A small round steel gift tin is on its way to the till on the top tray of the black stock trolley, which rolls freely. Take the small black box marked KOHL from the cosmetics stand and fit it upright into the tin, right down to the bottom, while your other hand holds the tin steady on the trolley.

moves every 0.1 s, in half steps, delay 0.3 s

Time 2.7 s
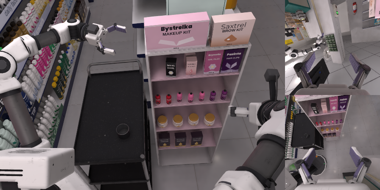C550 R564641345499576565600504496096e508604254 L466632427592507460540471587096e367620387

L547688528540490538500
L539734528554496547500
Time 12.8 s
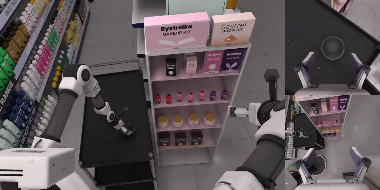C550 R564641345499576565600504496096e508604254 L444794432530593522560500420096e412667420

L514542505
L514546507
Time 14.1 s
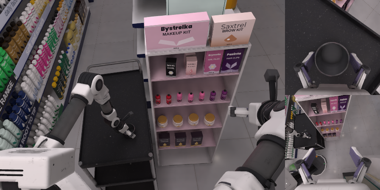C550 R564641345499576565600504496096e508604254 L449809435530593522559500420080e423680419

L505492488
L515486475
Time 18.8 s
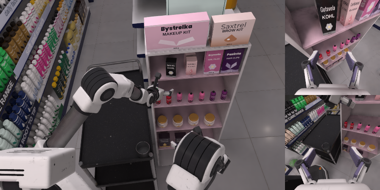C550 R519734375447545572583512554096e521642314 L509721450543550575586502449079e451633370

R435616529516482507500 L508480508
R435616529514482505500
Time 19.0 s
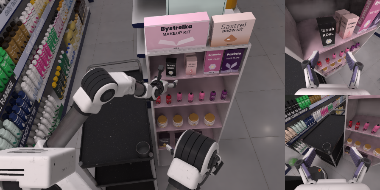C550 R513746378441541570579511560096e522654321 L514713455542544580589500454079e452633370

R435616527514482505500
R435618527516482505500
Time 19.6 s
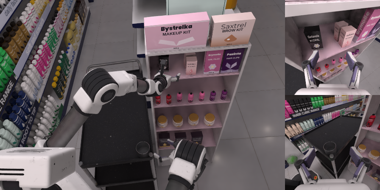C550 R495781387426526562565506576096e521696331 L515709457541541582589500455079e452633370

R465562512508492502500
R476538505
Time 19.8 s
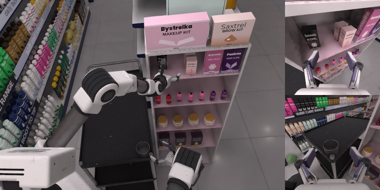C550 R489792390421521558560503580096e519711331 L516709457541541582589500455079e452634370

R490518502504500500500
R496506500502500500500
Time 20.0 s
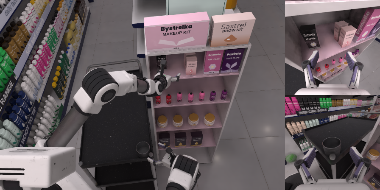C550 R485800392419518555556502583096e517721329 L516709457541541582589500455079e452633370

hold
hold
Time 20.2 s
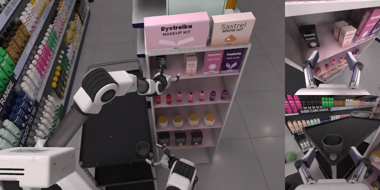C550 R483803393418517554555500583096e516724328 L515709457541541582589500455079e452633370

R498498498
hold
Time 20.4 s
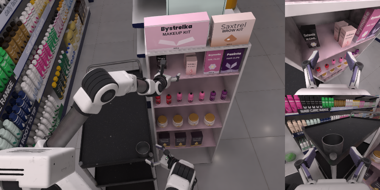C550 R483804393418517554555500583096e516725328 L515709457541541582589500455079e452634370

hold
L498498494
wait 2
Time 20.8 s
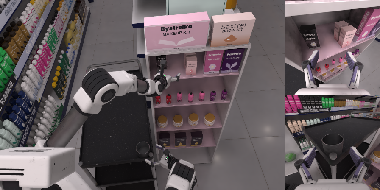C550 R483804393418517554555500583096e516725328 L515709457541541582589500455079e452634370

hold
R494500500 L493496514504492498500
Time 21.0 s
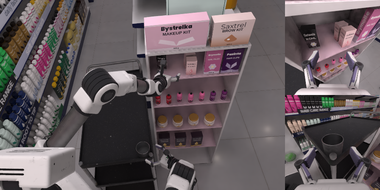C550 R483804393418517554555500583096e516725328 L515709456541541582589500455079e452633369

R490502504 L485496531510482498497
R483504511 L478498549514472497500
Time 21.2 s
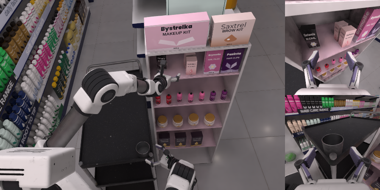C550 R483804393418517554555500583096e516725328 L515709456541541582589500455079e452633369

R479506515 L473498559518468495497
R477506515 L469498566518464495500
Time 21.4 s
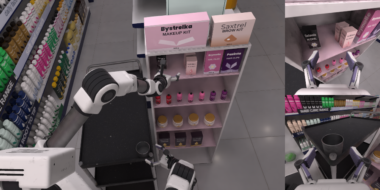C550 R482804394418517554555500583096e515726328 L514709459537538585591500460078e453635371

R477506513 L469496566520464495500
R477502511 L471496563518466495500
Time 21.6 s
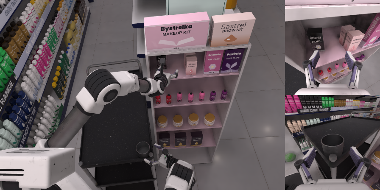C550 R480805395418517554555500584096e514727328 L512709465529533590595501469075e454638374

R479500511 L475496561516472497500
R479500511 L483496555512484497500
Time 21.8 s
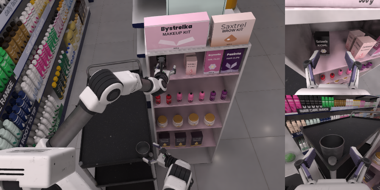C550 R478806397418517554555500584096e512729328 L509709472518527594598501481075e455643378

R479502511 L490498549508496498500
R478500509 L496496544504506498500
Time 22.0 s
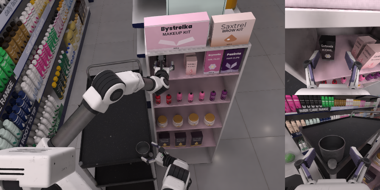C550 R475806399418517554555500584096e510730328 L507708480507522597600500492075e456648382

R478498509 L500496542502512500500
R482498505 L502496538502512500500
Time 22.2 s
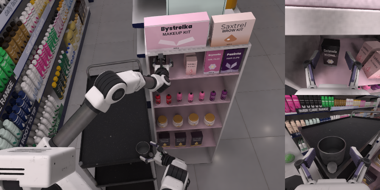C550 R473807400418517554555500584096e509731328 L506708484507520598600500493075e455652386

R488498503 L501498530502510500500
L501498516
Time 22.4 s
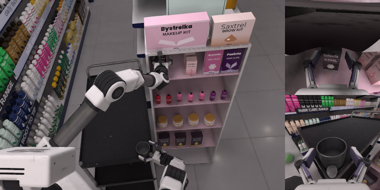C550 R471807401418517554555500583096e507732328 L506708489510520598599500490075e453653389

L500496504500504500500
hold
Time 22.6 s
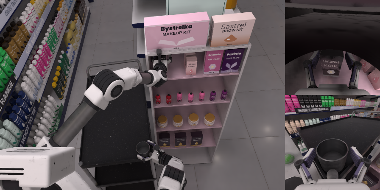C550 R470807402418517554555500583096e507732328 L506708492513519597599500487075e452655392

R500496496500500498476 L500496494500500500466
hold
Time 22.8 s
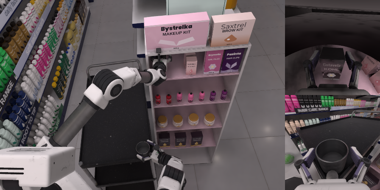C550 R470807402418517554555500583096e506733328 L507709494514519597599500485075e451655392

R500498496500500500500
R500498496
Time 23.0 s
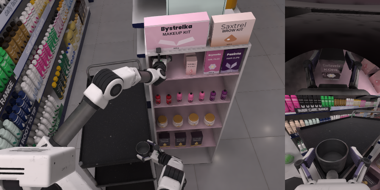C550 R470807402418518554555500583086e506732328 L507708493514519597599500485066e451655392

L500498496
L500492496
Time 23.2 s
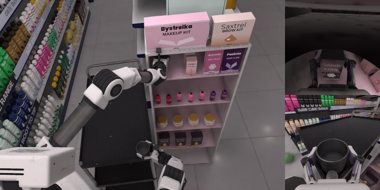C550 R470807402418517554555500583080e506732328 L507708493514519597599500485054e451655392

L500484496
L500480496
L498482496
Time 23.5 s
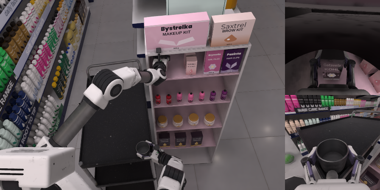C550 R470807402418517554555500583080e506732328 L507708493514519597599500485053e451655392

hold
L498494496
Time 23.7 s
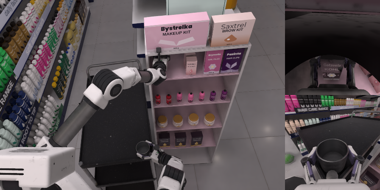C550 R470807402418517554555500583080e506732328 L507706493514519597599500485053e451654392

hold
hold
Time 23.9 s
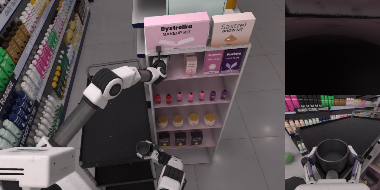C550 R470807402418517554555500583080e506732328 L507705493514519597599500485053e451654392

L499496478500506500500
L498496458500510500500
L497496430502518500500
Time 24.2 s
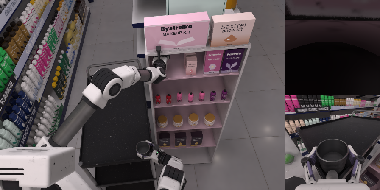C550 R470807402418517554555500583080e506732328 L506705493514519597599500485053e451654392

L498498408500522500500
L497498392500528500500
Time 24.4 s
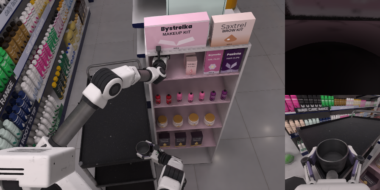C550 R470807402418517554555500583080e506732328 L507705491517519597599500483053e450650390

L496498384500530500500
L496500380500532500500
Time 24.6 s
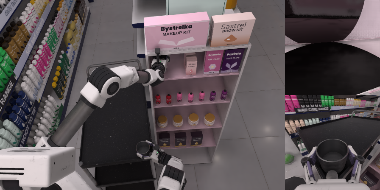C550 R470807402418517554555500583080e506732328 L506705482525519595597500475053e450644386

L492506382500532500500
L483530393500534500500
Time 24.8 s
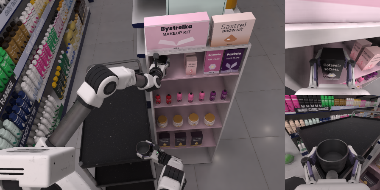C550 R470807402418517554555500584080e506732328 L506705474532519593595500468053e449638381

L469558403500538500500
L458584414500540500500
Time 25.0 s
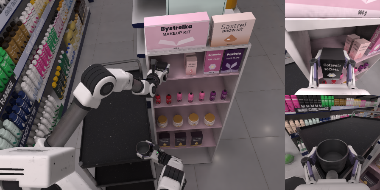C550 R470807402418517554555500584080e506733328 L505706460543518588590500456053e449633375

L452596422500542500500
L450600424500542500500
